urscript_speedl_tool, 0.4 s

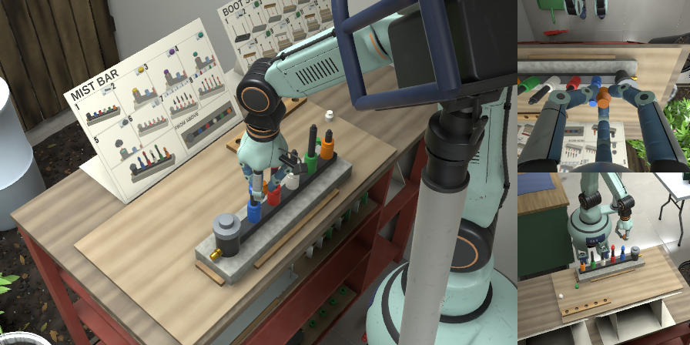R 7 852 760, 0 100 -1, -95 -1 -31, 17, tips 0 -17 146, 14 8 146, -15 8 146. Base. Camera 1082, 0 73 68, 100 0 0

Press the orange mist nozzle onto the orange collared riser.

speedl(in_tool([-0.141, -0.178, -0.081, 0.00, 0.01, 0.00]), a=5)
rq_move(251)
set_thumb([0.000, 0.000, 0.000])
set_index([0.000, 0.000, 0.000])
set_middle([0.000, 0.000, 0.000])
set_base([0.000, 0.000, 0.000])
